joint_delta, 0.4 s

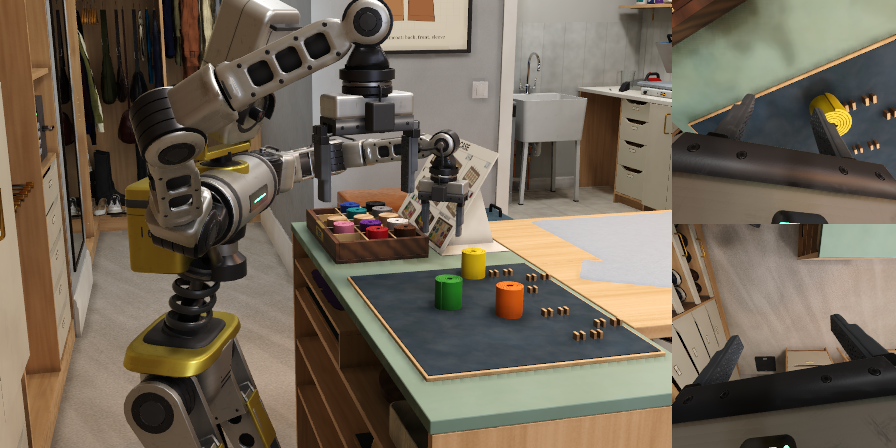R joints 164 50 -141 72 -55 115 -116, 378 -413 391, 0 0 -100, 81 59 0, 110. L joints 83 75 -74 86 -92 99 87, 427 472 109, -1 -1 -100, 97 -23 0, 70. Torso joints 426. Base. Camera 532 -1431 602, -18 95 -24, 98 19 -1

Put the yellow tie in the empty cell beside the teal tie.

R501500500501501501501500 L524345487362466501512500 B500500500
